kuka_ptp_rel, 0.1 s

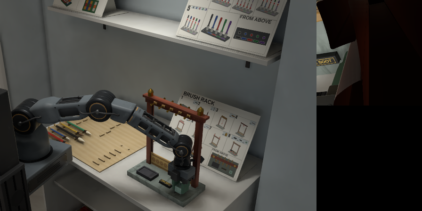R joints 75 69 51 0 60 -59, 222 -593 53, 0 0 -100, -27 -96 0, 33. Torso joints 496. Base. Camera -915 -1003 986, 82 37 -43, 42 -91 2

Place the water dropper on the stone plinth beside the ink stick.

GRIP(0.3)
